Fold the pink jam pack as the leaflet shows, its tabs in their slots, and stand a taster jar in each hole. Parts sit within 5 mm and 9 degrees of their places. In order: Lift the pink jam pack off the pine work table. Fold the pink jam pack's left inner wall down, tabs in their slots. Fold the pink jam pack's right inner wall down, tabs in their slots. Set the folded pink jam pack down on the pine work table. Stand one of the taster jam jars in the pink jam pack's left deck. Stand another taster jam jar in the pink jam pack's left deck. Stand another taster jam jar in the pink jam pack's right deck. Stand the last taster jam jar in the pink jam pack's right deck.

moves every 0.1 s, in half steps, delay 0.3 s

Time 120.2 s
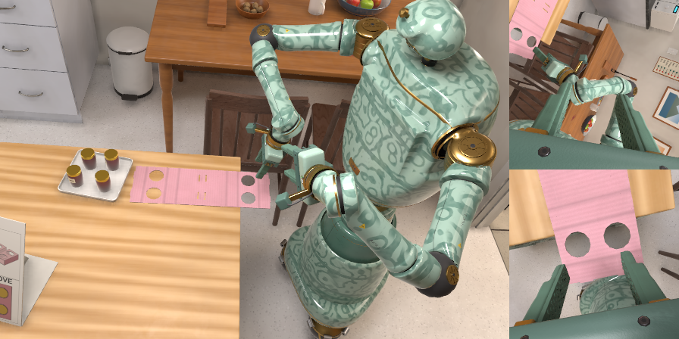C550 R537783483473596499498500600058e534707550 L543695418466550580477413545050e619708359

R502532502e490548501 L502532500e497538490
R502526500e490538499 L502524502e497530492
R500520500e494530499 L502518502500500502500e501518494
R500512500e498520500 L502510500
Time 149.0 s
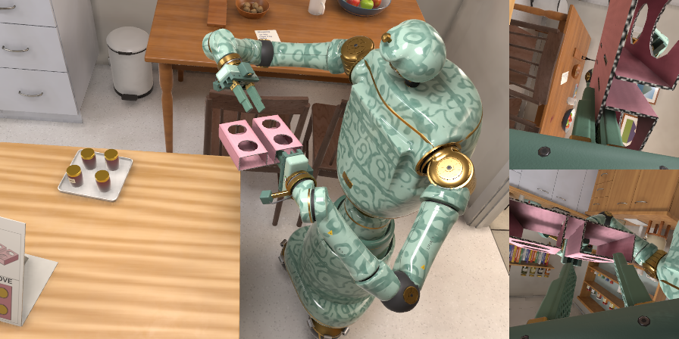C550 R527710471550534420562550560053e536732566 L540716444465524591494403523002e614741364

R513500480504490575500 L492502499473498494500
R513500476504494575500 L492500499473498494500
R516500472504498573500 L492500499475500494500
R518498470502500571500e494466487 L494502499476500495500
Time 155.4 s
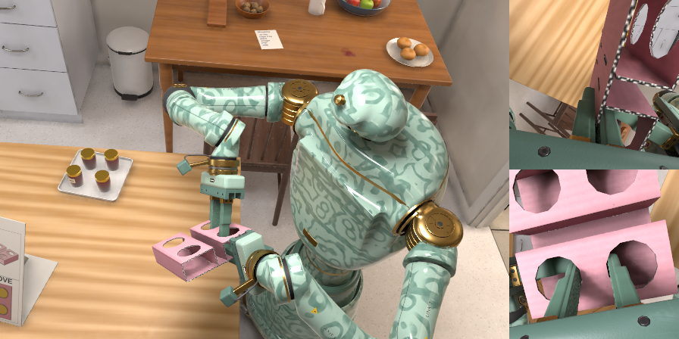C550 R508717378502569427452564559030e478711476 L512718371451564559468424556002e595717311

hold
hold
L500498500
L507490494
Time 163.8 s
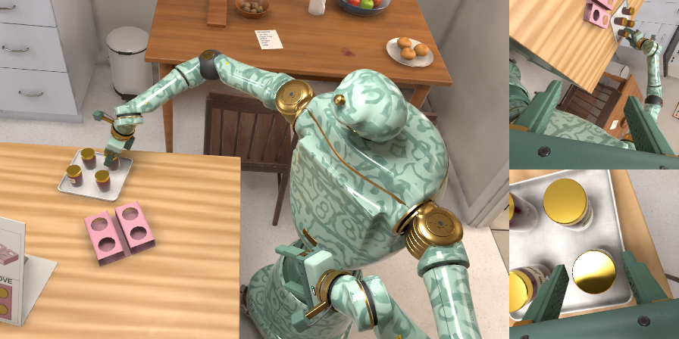C550 R418798497464593505513500599060e495722530 L541706357451564559468424556070e625711305

hold
R501498503
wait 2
R500500500500500500460
R500500500500500500460
R502500501500500500460
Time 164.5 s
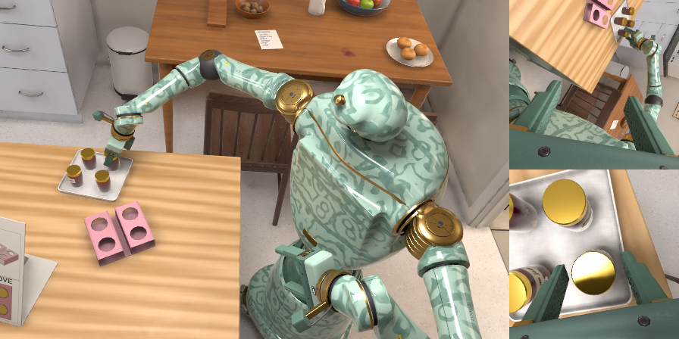C550 R418798498463593505513500599060e495721530 L541706357451564559468424556070e625711305

R502500501500500500490
R502500501500500500490
R500490500500500500490
R500474500
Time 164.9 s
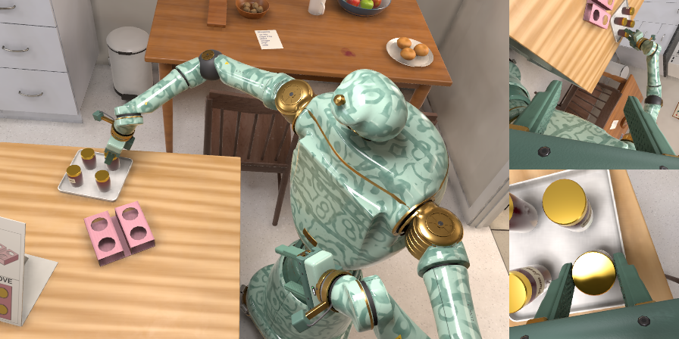C550 R418798498463593505513500599043e495721530 L541706357451564559468424556070e625711305

R500448500
R502422501
R502414486500498500500
R503424462500492500500
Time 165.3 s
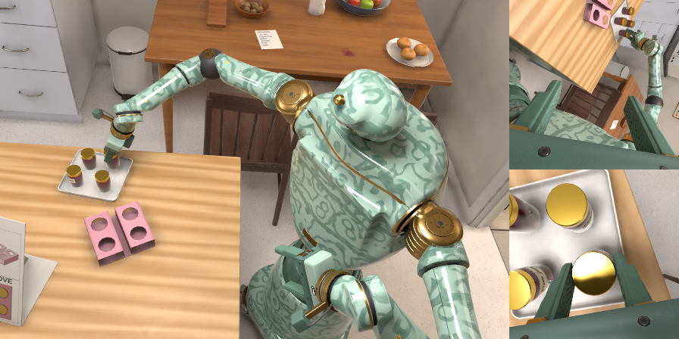C550 R418795498463593505513500599043e496721531 L541706357451564559468424556070e625711305

R502450432500486500500e484490482
R504476402500480500500
R506494381500474500500
R508504371500472500500
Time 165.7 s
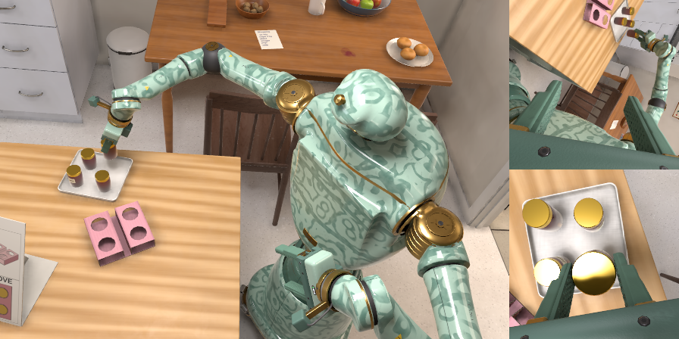C550 R418779492463593504509500600043e496716533 L541706357451564559468424556070e625711305

R509506369500472500500
R509506369498472499500
R507506373497472501500
R507506379499474502500
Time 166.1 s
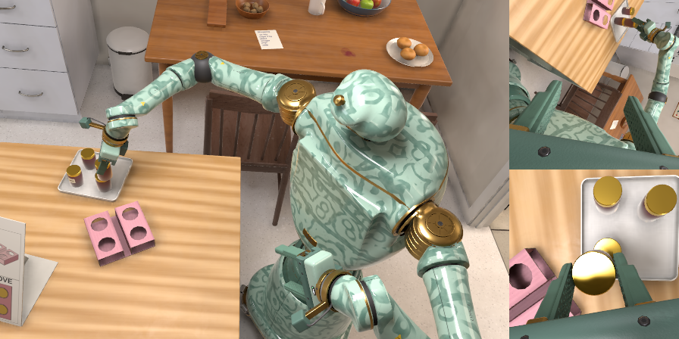C550 R419779467463593497490499600043e490718523 L541706357451564559468424556070e625711305

R508504404500480500500
R506502433500486500500
R502500464499492502500
R501498487
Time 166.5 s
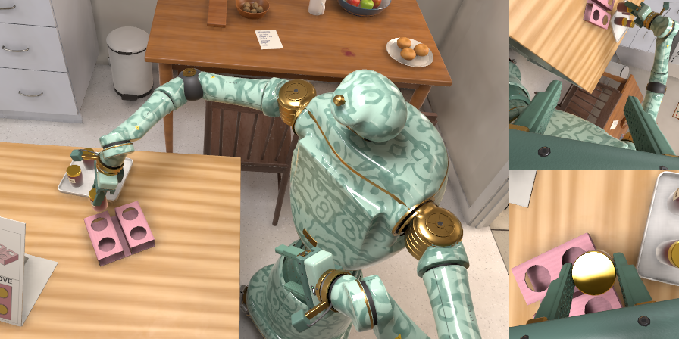C550 R420780444465593490473500596043e483722507 L541706357451564559468424556070e624711305

R501498498
hold
hold
R502508501
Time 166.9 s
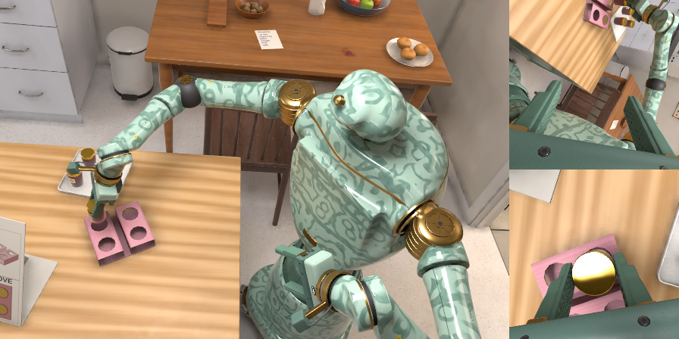C550 R421781434465593488466500594043e481723500 L541706357451564559468424556070e625711305

R501524503
R499536502
R500538500
R501536498
R502536501
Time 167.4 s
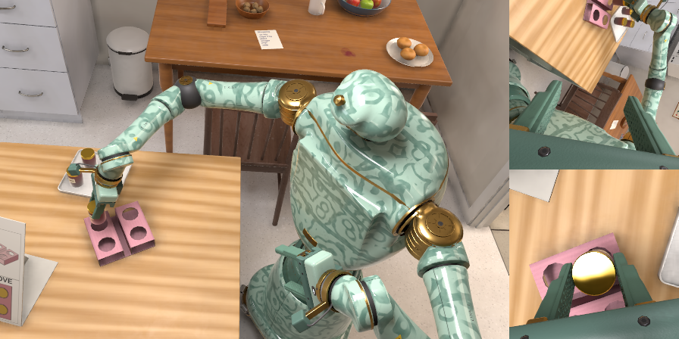C550 R421783434465593488466500594043e481724500 L541706357451564559468424556070e625711305

R502536501
R502538501
R500532500
R502520501
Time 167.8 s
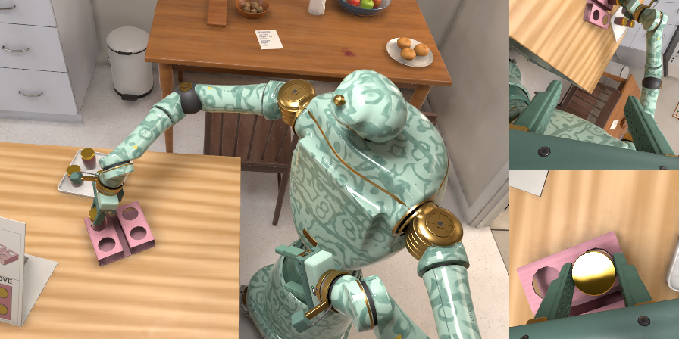C550 R421792434465593488466500594043e482728499 L541706357451564559468424556070e625711305

R502508501
hold
hold
R500500500501500498517
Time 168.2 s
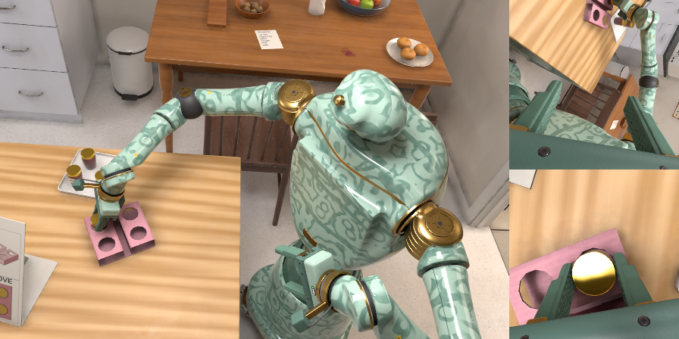C550 R421799434465593488466500594043e482732497 L541706357451564559468424556070e625711305

hold
hold
hold
hold
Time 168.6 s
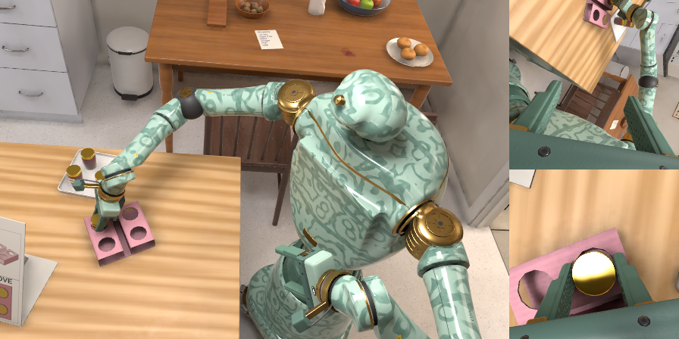C550 R421799434465593488466500594051e482732497 L541706357451564559468424556070e625711305

R501488503
R501470503
R499454519500504500500
R499446543500508500500
R497456579500516500500
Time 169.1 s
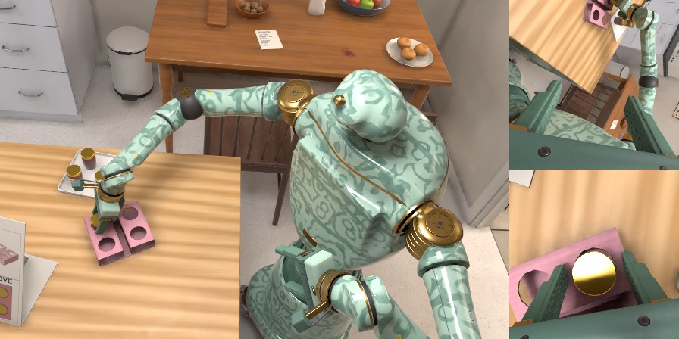C550 R421798434466593488466500594060e482731497 L541706357451564559468424556070e625711305

R494474612500522500500
R495490632500526500500
R495496637500528500500
R496498613500524500500
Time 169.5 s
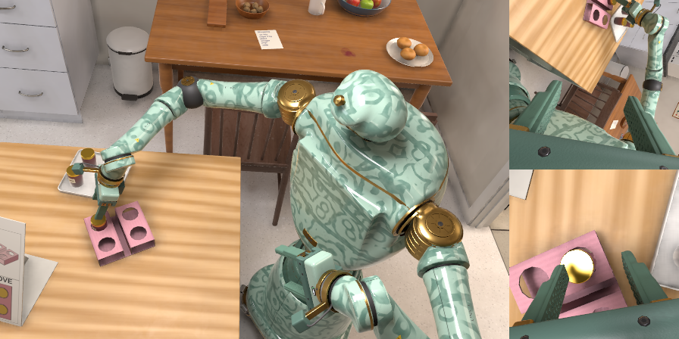C550 R421789443464593490472499596060e483726506 L541706357451564560468424556070e625711305

R497498581500516500500
R499498543500508500500
R499498517500504500500
hold
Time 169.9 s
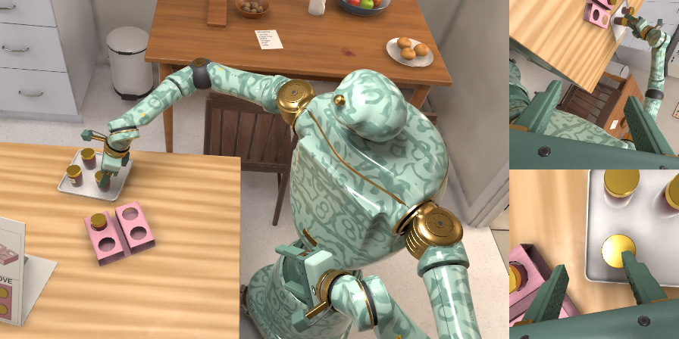C550 R419787470463593497491500600060e490722522 L541706357451564559468424556070e625711305

hold
R500502500
R498512499
R494524500
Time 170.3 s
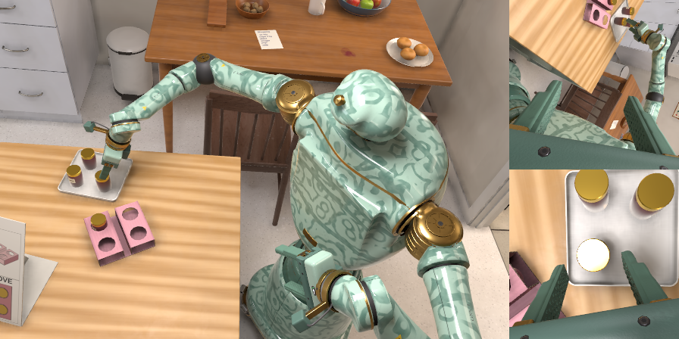C550 R419787475463593498495500600060e491721525 L541706357451564559468424556070e625711305

R489538500
R486544498
R487538499
R489526500
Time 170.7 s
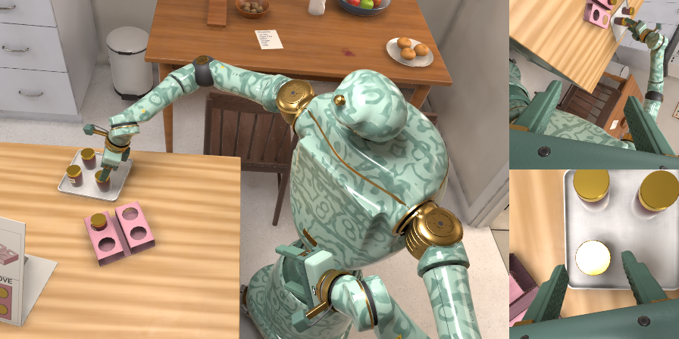C550 R418791475463593498495500600060e491723524 L541706357451564559468424556070e625711305

R496512500
R499504502
hold
hold
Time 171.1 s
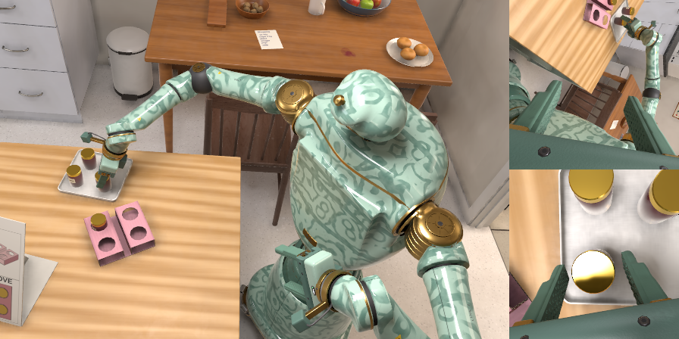C550 R415798475463593498495500600060e489726520 L541706357451564559468424556070e625711305

R500498500500500500460
R500498500500500500460
R501498498500500500460
R502498501500500500490
R502496501500500500490
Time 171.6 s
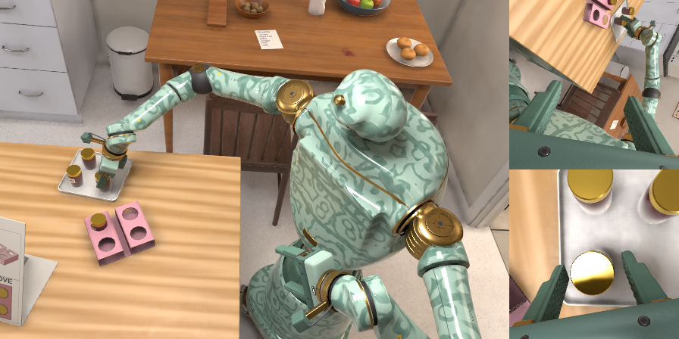C550 R415799475463593498495500600060e489727520 L541706357451564559468424556070e625711305

R502480501500500500490
R500458500
R501428498
R505408489500498500500e498462510
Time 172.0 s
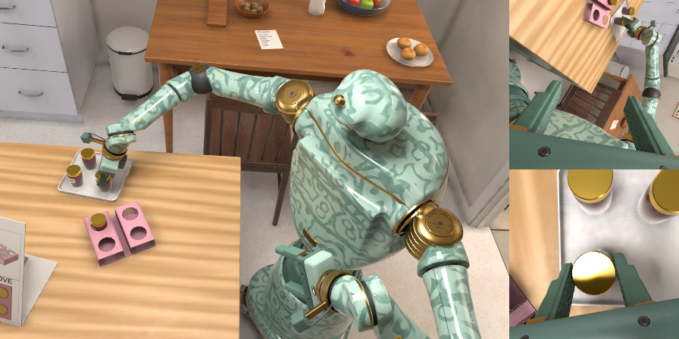C550 R415798475463593498495500600043e489727520 L541706357451564559468424556070e625711305

R510418465500492500500
R516440435500486500500
R525472400500480500500
R531494374500474500500
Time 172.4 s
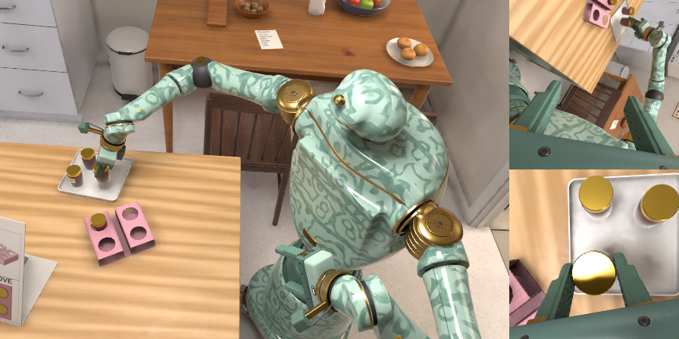C550 R415788474463593498495500600043e489721522 L541706357451564559468424556070e625711305

R536506361500470500500
R536508361500470500500
R535508365498472499500
R533508375498474499500
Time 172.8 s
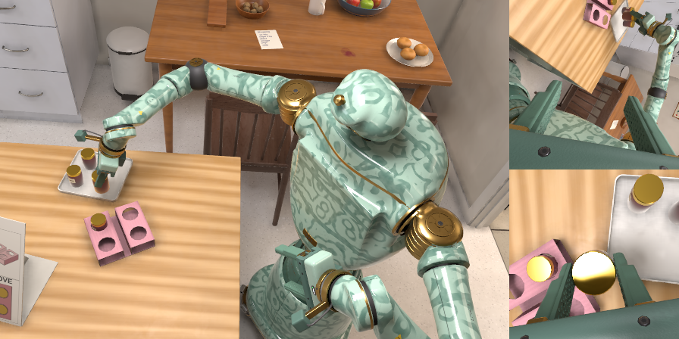C550 R420778454464593493480499598043e485721515 L541706357451564559468424556070e625711305

R527504405499480502500
R518502436499486502500
R510500472
hold
